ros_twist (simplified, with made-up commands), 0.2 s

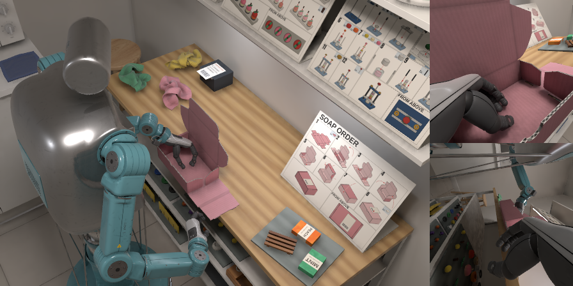R 287 -251 769, 69 27 -67, 7 90 43, 32, tips 15 24 124, 21 70 125, 4 71 125. L 381 -8 821, -7 -47 -88, -97 25 -6, 20, tips 15 -29 124, 21 -65 125, 4 -62 124. Base. Camera -255 -1020 2170, 42 56 -72, 81 -58 2

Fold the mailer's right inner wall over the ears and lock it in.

right_twist: {linear: {x: 0.077, y: 0.001, z: -0.053}, angular: {x: -0.02, y: -0.04, z: 0.01}}
right_gripper: {position: 0.031}
right_thumb: {thumb_x: 0.000, thumb_y: -0.015, thumb_z: 0.001}
right_index: {index_x: 0.000, index_y: 0.001, index_z: 0.002}
right_middle: {middle_x: 0.000, middle_y: -0.006, middle_z: 0.000}
left_twist: {linear: {x: 0.000, y: 0.000, z: 0.000}, angular: {x: 0.00, y: 0.00, z: 0.00}}
left_gripper: {position: 0.025}
left_thumb: {thumb_x: 0.000, thumb_y: 0.000, thumb_z: 0.000}
left_index: {index_x: 0.000, index_y: 0.000, index_z: 0.000}
left_middle: {middle_x: -0.005, middle_y: -0.006, middle_z: 0.006}
cmd_vel: {linear: {x: 0.000, y: 0.000}, angular: {z: 0.00}}
